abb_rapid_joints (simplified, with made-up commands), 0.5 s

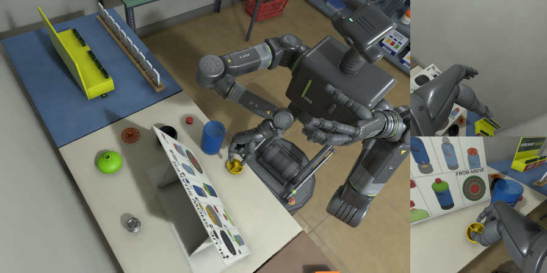R joints 97 22 -99 131 43 -115 172, 450 -63 833, 47 30 -83, 53 -84 0, 16, tips 15 25 124, 15 68 126, 6 44 74, -10 40 66, -22 39 60. L joints 85 12 -8 124 43 -91 113, 467 67 1296, 28 -96 9, -96 -28 -1, 96, tips 15 12 123, 21 -106 124, 4 -106 125, -13 -107 122, -28 -104 102. Torso joints 170. Base. Camera 934 136 1723, -43 -33 -84, -73 67 11
T_ROB_R: MoveAbsJ [97.4,22.3,-98.6,131.0,42.8,-115.0,171.5], v10, fine, tool0;
T_ROB_R: g_MoveTo 15.7;
T_ROB_R: Set_thumb [15.1,25.2,124.1];
T_ROB_R: Set_index [15.4,68.1,125.5];
T_ROB_R: Set_middle [6.2,43.8,74.3];
T_ROB_R: Set_ring [-9.9,40.0,66.0];
T_ROB_R: Set_little [-21.6,39.3,59.6];
T_ROB_L: MoveAbsJ [85.3,11.6,-7.7,123.6,43.4,-91.3,112.7], v10, fine, tool0;
T_ROB_L: g_MoveTo 96.0;
T_ROB_L: Set_thumb [15.0,12.0,123.1];
T_ROB_L: Set_index [21.1,-105.6,124.2];
T_ROB_L: Set_middle [4.0,-106.2,125.3];
T_ROB_L: Set_ring [-12.6,-106.9,121.5];
T_ROB_L: Set_little [-28.1,-104.4,102.2];
Set_torso [170.4];
Set_base [0.0,0.0,0.0];

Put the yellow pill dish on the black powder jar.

T_ROB_R: MoveAbsJ [95.6,22.0,-101.4,130.2,39.9,-113.8,172.7], v40, fine, tool0;
T_ROB_R: g_MoveTo 8.5;
T_ROB_R: Set_thumb [15.2,30.2,124.0];
T_ROB_R: Set_index [15.0,64.1,124.9];
T_ROB_R: Set_middle [6.1,43.4,74.0];
T_ROB_R: Set_ring [-10.0,40.1,65.7];
T_ROB_R: Set_little [-20.6,39.3,59.6];
T_ROB_L: MoveAbsJ [85.2,11.6,-7.7,123.6,43.3,-91.2,112.6], v10, fine, tool0;
